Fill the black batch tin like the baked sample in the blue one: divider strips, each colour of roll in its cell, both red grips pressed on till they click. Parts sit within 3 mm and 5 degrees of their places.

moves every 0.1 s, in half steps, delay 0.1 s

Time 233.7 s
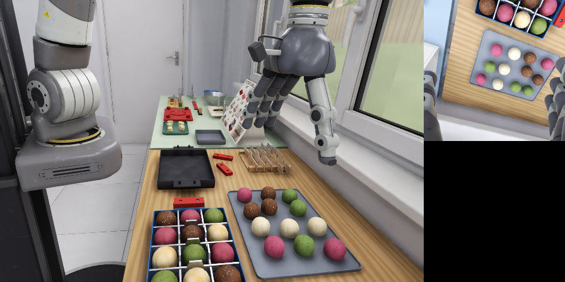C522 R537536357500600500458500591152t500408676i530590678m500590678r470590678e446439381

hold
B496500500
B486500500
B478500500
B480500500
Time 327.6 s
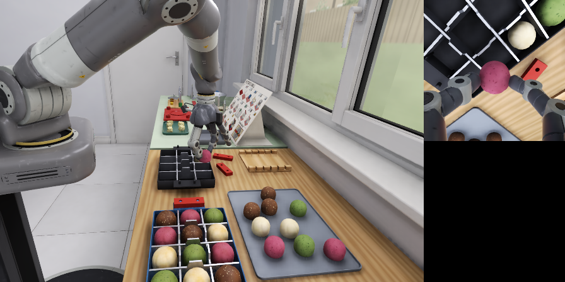C522 R498591452502600501559498581037t500469676i530611668m500529678r470611667e483479362

R497508503502500501500
hold
hold
R502508499502496501500
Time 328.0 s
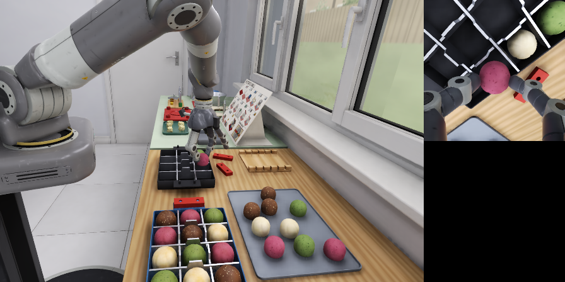C522 R496594453502600502559497580037t500469676i530611668m500529678r470611667e484481364

R501514496502492501500
R501520496500492500500
R501522498
R500522500
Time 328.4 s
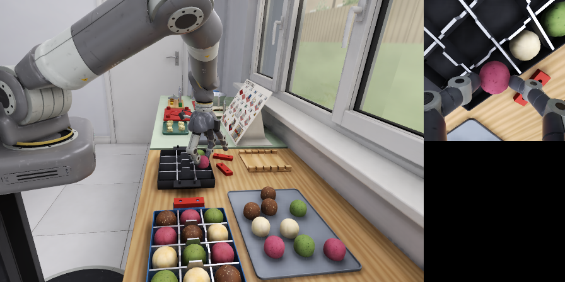C522 R497597453501600503556497583037t500469676i530611668m500529678r470611667e485483363

R500520500
R500512500
R500504500
hold
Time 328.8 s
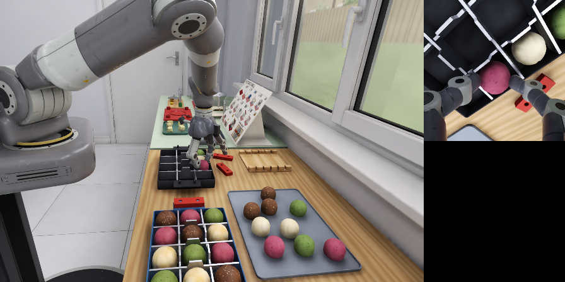C522 R497601453501600503555497583037t500469676i530611668m500530678r470611667e487484365

R500504500t500502500m500495499
Rt500501500m500498500
Rt500499500m500501500
Rt500497500m500502500
hold
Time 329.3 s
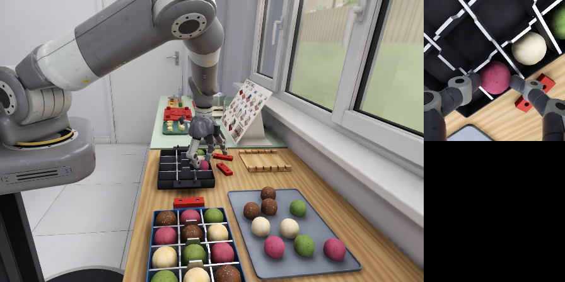C522 R497601453501600502555497583038t500469676i530611668m500531679r470611667e487484365

hold
hold
R500496500e500504492
R500492500
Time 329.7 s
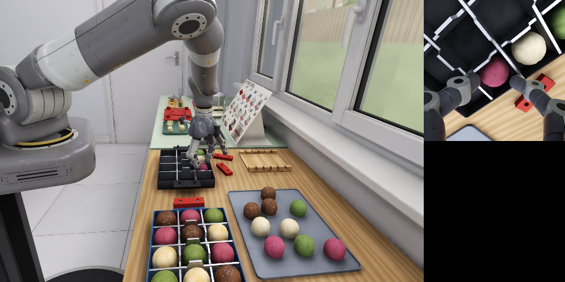C522 R497601453501600502555497583040t500468675i530611668m500532679r470611667e487484365

R500492500i500504497r500505497
Ri500509493r500509494
Ri500510492r500510492
Ri500509493m500500499r500508494
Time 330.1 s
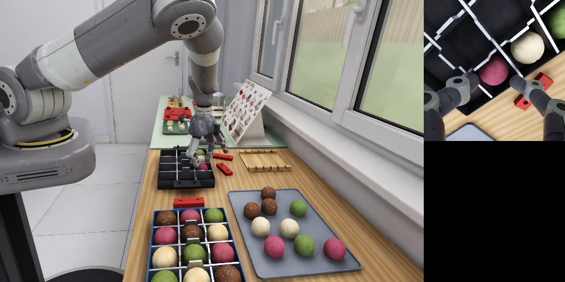C522 R497600453502600503555497583042t500467675i530614665m500532679r470616665e486485364

Rt500503500i500507494m500494499r500506495
R499500504t500504500
R500502508498500501500i500501499m500495500
Rt500504500m500495500
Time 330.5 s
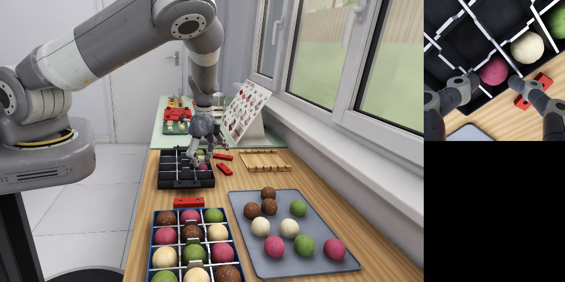C522 R497600453502600503556497583036t500468675i530623658m500528678r470624657e487485364

Rt500504500m500496500
Rt500504500m500495500
Rt500504500m500495500
Rt500504500m500495500
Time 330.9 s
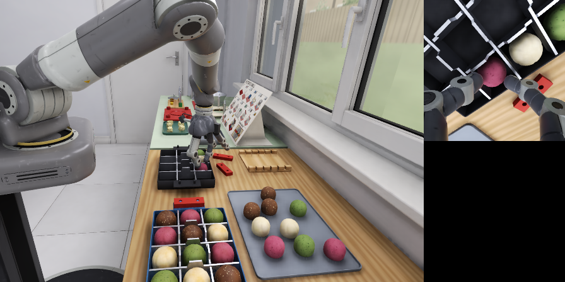C522 R497600454501600502556498583026t500473675i530623659m500522678r470625657e487485366

Rt500504500m500495500
Rt500504500m500495500
Rt500504500m500495500
Rt500504500m500495500
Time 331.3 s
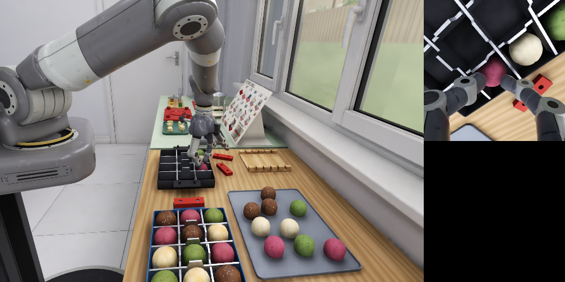C522 R497600454501600502556498583017t500477675i530623659m500517678r470625657e487485366

Rt500504500
Rt500504501m500501500
Rt500504501m500501500
R502500499t500505500
R505500497t500501499i500501499m500495499r500499501
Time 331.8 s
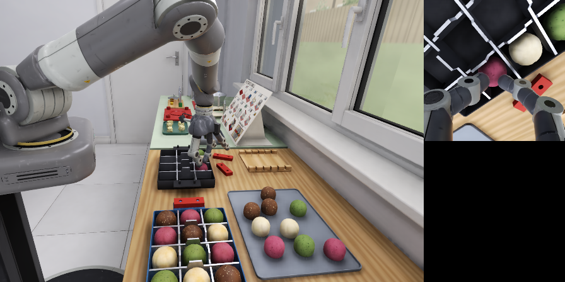C522 R497600454501600502556498583010t500482676i530623659m500515678r470625657e487485366

Ri500499501r500497502
Rr500497503
Rt500498500i500501499m500499499r500499501
Rt500495500i500502498m500506499r500502498
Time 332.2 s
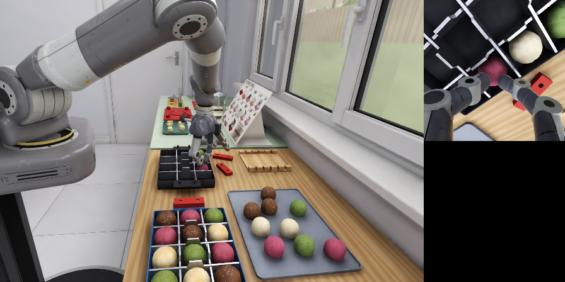C522 R497600453501600502556498583009t500482676i530621660m500514678r470622659e487485365

Rt500492500i500503497m500510500r500502498
Rt500492500i500504496r500502498
Rr500505496
R500500500t500498500i500505496
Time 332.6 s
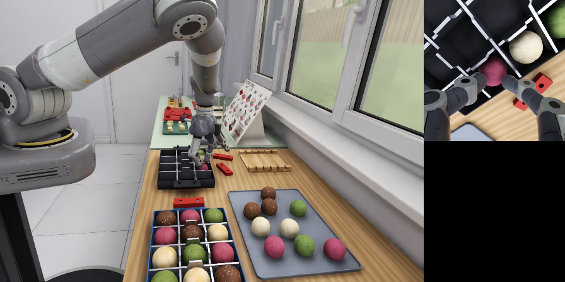C522 R497600453501600502556498583024t500475676i530621660m500523678r470621660e487485365

Rr500503498
Ri500503497
hold
hold
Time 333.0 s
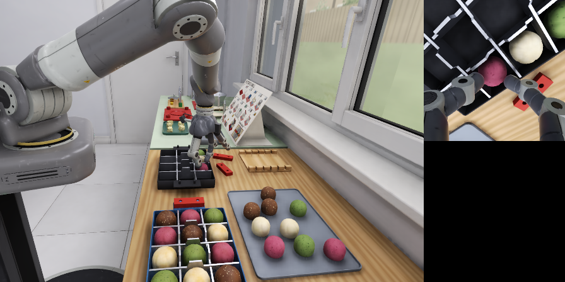C522 R497600453501600502556498583027t500474676i530625657m500524678r470625656e487485365

R506474495
R518452489t500496500m500504500
R544462469500502500500t500488500m500513500e484486470
R573484450500506500500t500487500m500513500e490502462
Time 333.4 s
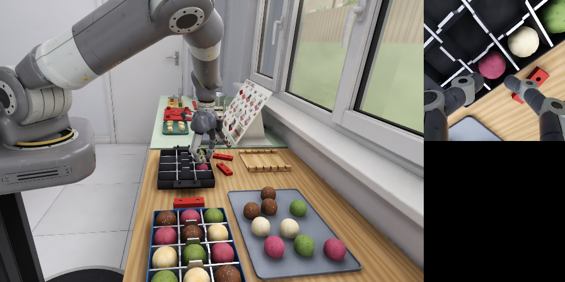C522 R499595452501600502555498583028t500473676i530625657m500524678r470624658e485482363

R588496440499506502500e494510463
R588498440499506502500e496512470
R588500442498506499500e497512474
R589502438498508499500e500514479
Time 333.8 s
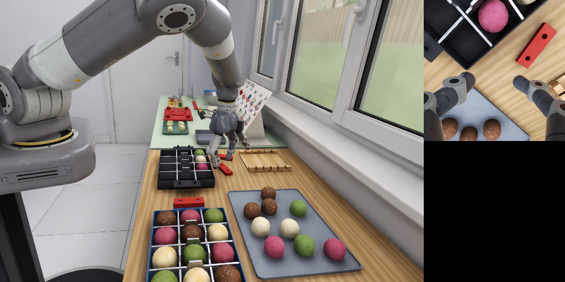C522 R517592441500600502559498581052t500461676i530625657m500537678r470624658e483483355

R588500440498506499500e501514482
R588500440498506499500e504516487
R588502440498506499500e507518492
R583504445499506498500e508520494
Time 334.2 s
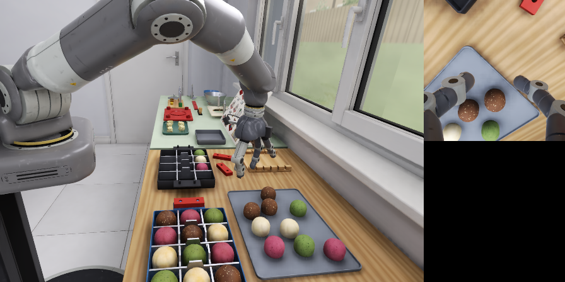C522 R538592425500600501563499578054t500460676i530625657m500537678r470624658e484488351

R564512458499506498500
R541522472
R520518487
hold
